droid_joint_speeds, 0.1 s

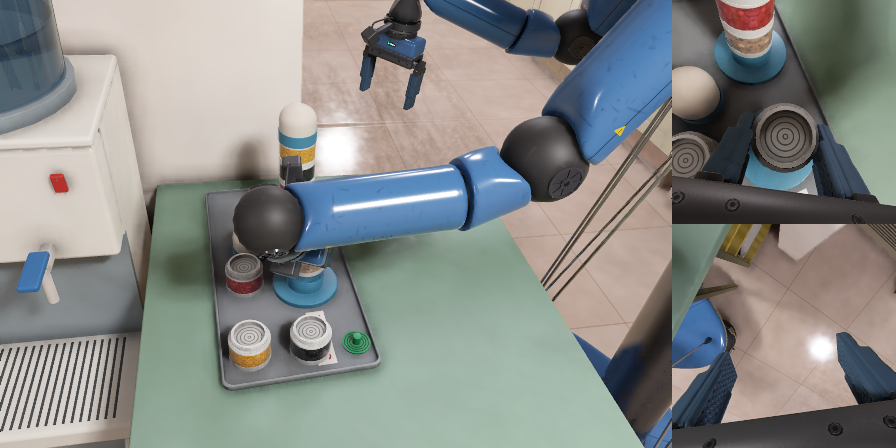R joints -13 16 94 2 -105 117, 535 -105 108, 7 5 -100, 97 -24 6, 94. L joints 35 26 62 37 -108 66, 511 364 72, 6 -65 -75, -100 -9 0, 54. Torso joints 730. Base. Camera 285 931 625, 24 -74 -63, -93 -35 6

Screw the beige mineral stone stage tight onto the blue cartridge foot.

[0.00, 0.01, -0.02, 0.00, 0.01, 0.00, 0.00, 0.00, 0.03, -0.13, -0.02, 0.08, -0.05, 0.53, 0.000, 0.000, 0.000, 0.00]
